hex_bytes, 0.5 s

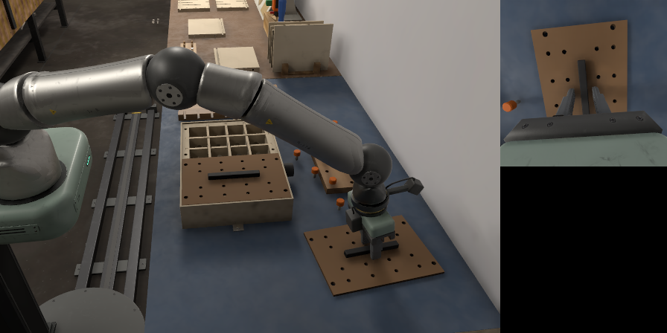R 260 677 621, 20 98 4, 24 0 -97, 34. Base. Camera 1458, 1 60 80, 100 -1 0

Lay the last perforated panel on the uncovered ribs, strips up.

7FF7FF805800800800FFF800800800
